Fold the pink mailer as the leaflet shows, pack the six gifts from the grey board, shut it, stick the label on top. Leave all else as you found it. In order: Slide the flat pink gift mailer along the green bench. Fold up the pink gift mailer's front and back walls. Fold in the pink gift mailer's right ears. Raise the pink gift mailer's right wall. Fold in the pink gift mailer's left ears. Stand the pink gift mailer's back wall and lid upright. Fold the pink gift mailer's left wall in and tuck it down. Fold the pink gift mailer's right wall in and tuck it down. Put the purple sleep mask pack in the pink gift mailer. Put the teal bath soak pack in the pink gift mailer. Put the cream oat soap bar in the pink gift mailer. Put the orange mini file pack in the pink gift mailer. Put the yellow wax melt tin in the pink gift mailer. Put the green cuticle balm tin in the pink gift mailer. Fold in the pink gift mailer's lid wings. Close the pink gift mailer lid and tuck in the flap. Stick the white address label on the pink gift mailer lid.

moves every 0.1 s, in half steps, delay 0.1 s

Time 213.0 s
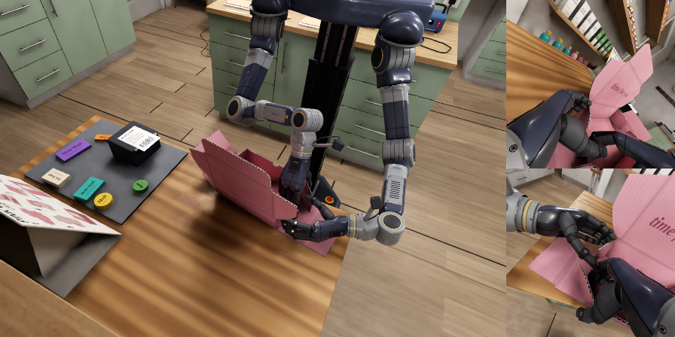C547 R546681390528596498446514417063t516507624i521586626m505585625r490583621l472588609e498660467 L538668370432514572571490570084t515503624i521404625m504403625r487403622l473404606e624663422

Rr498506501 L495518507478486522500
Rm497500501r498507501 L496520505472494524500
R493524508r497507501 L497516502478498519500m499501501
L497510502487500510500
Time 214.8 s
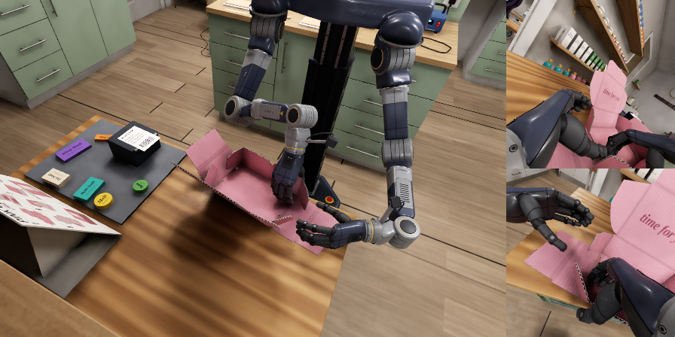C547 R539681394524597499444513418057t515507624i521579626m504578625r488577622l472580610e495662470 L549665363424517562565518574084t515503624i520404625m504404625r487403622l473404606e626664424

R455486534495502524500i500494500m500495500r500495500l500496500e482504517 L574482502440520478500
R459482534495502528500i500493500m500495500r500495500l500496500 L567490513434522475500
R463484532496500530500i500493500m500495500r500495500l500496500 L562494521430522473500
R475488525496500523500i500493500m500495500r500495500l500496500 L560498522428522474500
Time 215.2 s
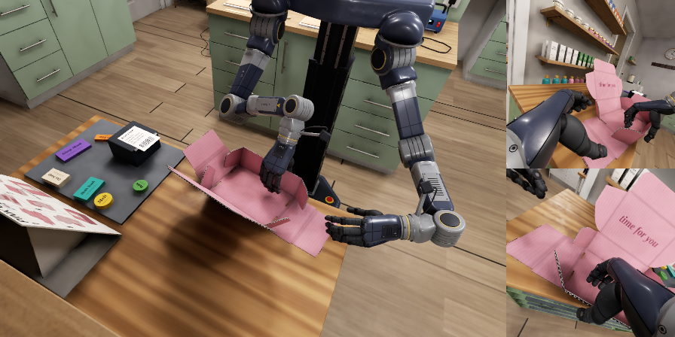C547 R529678400507600494441499419049t515507624i521572626m504572625r488571622l472575610e491663474 L567662361437553557577534553084t515503624i521404625m504404625r487403622l473404606e635656419

R490494519498500513500i500493500m500495500r500495500l500496500 L560500522431522474500
R498498513501500506500i500493500m500495500r500495500l500495500 L559500524434522475500
R502500508i500493500m500495500r500495500l500495500 L554500523439520477500e539500524
R504500507500500500500i500493500m500494500r500495500l500494500 L537500518456516483500
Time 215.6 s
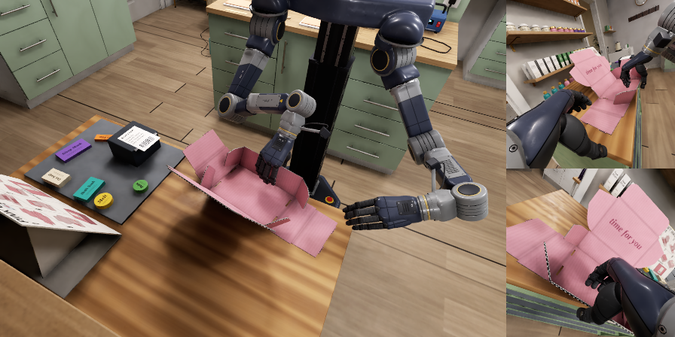C547 R525676404495600493442491419042t515508624i521563626m504565626r488565622l472569610e490663475 L581663364459587526591537520084t515503624i521404625m504404625r487403622l473404606e643655423

R504500507i500493500m500494500r500495500l500494500 L522500511474510489500
R502500508i500492499m500494500r500495500l500494500 L508500507488504495500
R502500508m500494500r500495500l500494500
R504500507m500494500r500495500l500494500
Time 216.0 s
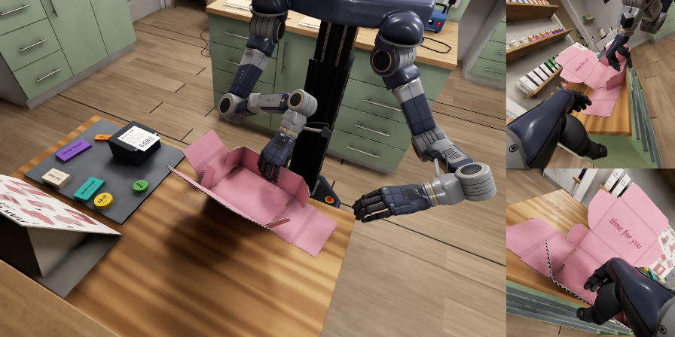C547 R526676405495600493442491419033t515508624i521554626m504558626r488558622l472562610e490663475 L588664366469595508595531504084t515503624i521404625m504404625r487403622l473404606e647656426

R504500507m500494500r500495500l501494500
R502500508t501513499i500497499m500498499r500496500l501495500
R502500508t500511500i501500500m500498499
R502500508t500513500m500499500
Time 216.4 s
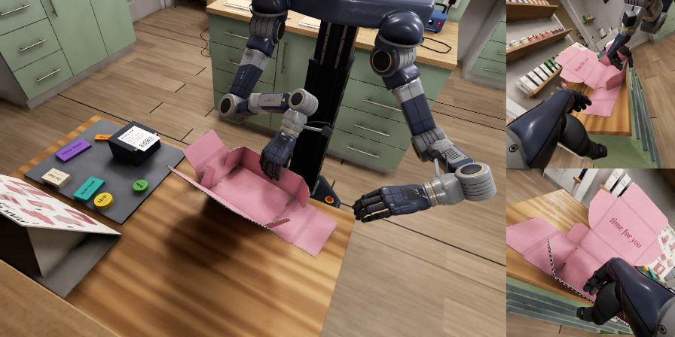C547 R527676406495600493442491419025t515510624i521550625m504551626r488552622l473554610e491664476 L588664366469595508595531504084t515503624i521404625m504404625r487403622l473404606e647656426

R504500507t500510500
R503500505t500510500
R503500505t500509500
R501498506t500509500i499500500
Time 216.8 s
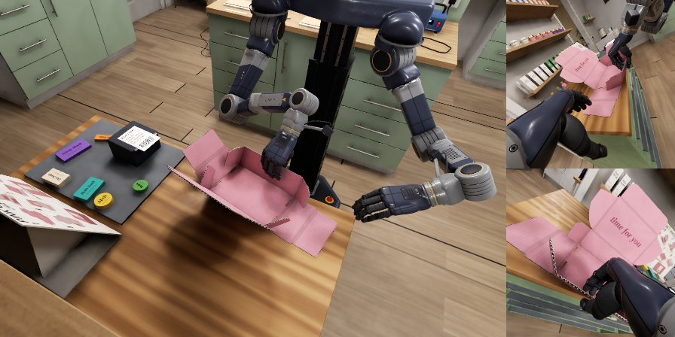C547 R528677407495600493442491419010t515525624i522551625m504551626r488551622l473553610e491664476 L588664366469595508595531504084t515503624i521404625m504404625r487403622l473404606e647656426

R501498506t500507500
Rt500507500
R500500504500498500500t500506499i500497499m500497499r500496500l500496500
R503500510500490500500t501511496i500493497m500495497
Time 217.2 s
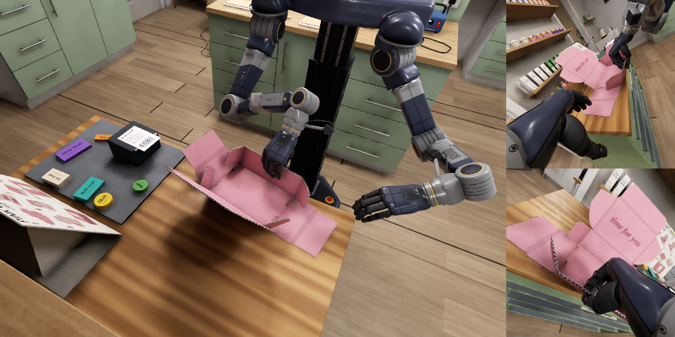C547 R528677408495600493442491419003t515533625i521551625m504551626r488551622l473553610e491664476 L588664366469595508595531504084t515503624i521404625m504404625r487403622l473404606e647656426

R506500515500484500500t502516494i499490496m501493496
R508498518500482500500r500497499
R509498520500480500500i499490496m501493497e485504518
R505500518500484500500t501515495
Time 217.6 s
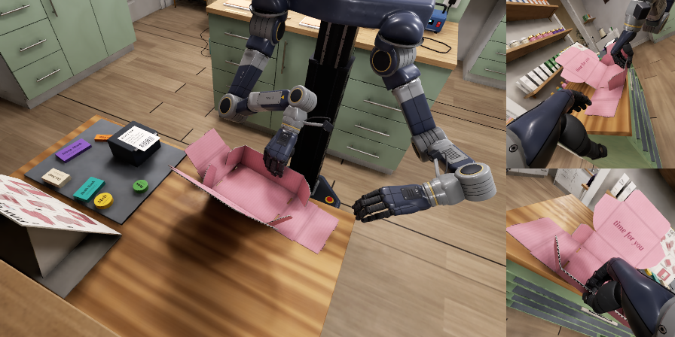C547 R530676410495600492451491413000t516536624i520550625m504549625r487547622l473549610e490666479 L588664366469595508595531504084t515503624i521404625m504404625r487403622l473404606e647656426

R504500511500488500500i499489496m500495498
hold
R499500503
hold
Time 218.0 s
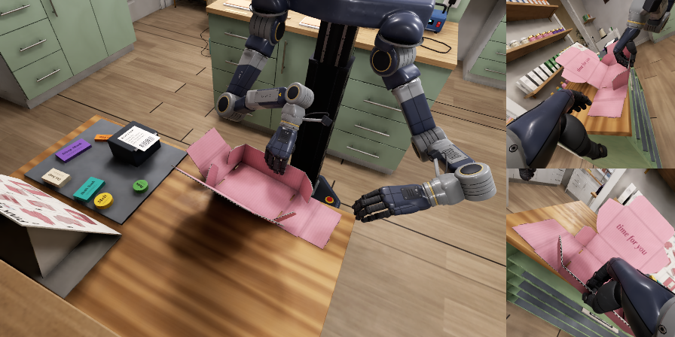C547 R531677413496600492459491409000t516536624i520550625m504548625r487546621l473549610e488666481 L588664366469595508595531504084t515503624i521404625m504404625r487403622l473404606e647656426

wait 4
L500496504
hold
L499498503
hold
R499500503501498497500t499515494m500496498r501499499
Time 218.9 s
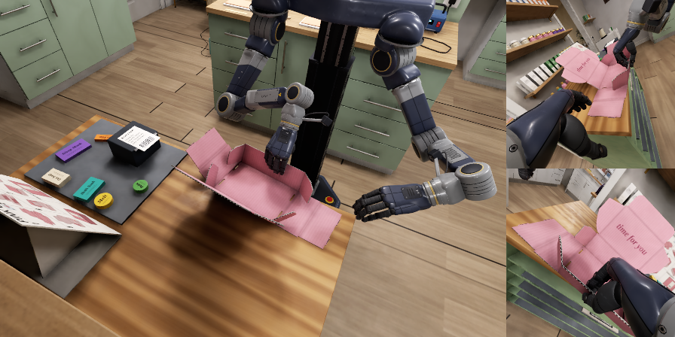C547 R531677413496600492459491409000t516535624i520550625m504548625r487546621l473549610e488666481 L588664366469595508595531504084t515503624i521404625m504404625r487403622l473404606e648656426

R505500504501494497500
R510500506500490500500
R517500506500486500500
R519500505500482500500
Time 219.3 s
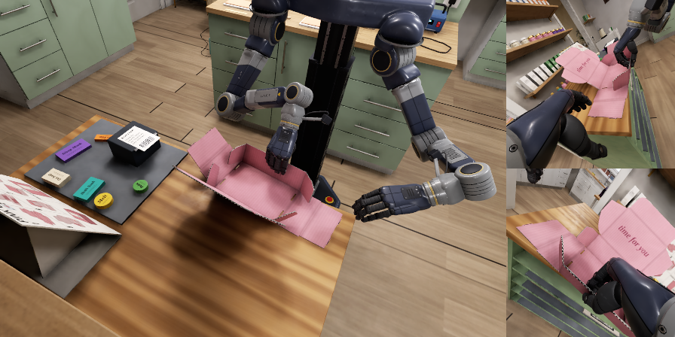C547 R532677413497600492464491407000t515535624i520550625m504548625r488545620l473549610e488666482 L588664366469595508595531504084t515503624i521404625m504404625r487403622l473404606e647656426

R517500506500482500500
R512500505500486500500
R506500503i500489495m500498499r500501500
hold
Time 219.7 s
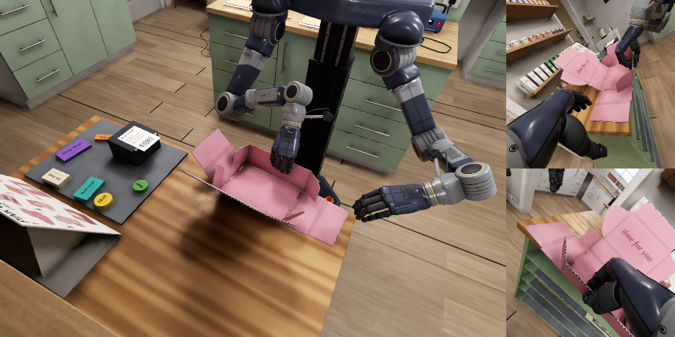C547 R535677414497600491474491404000t515535624i520550626m504547625r488545620l473549610e487667483 L588664366469595508595531504084t515503624i521404625m504404625r487403622l473404606e647656426

hold
hold
Lt505497501i500497500m500499500
Lt533478500i501489497m500490500r500497499
Lt554450487i503470486m500475499r499485497l497493497
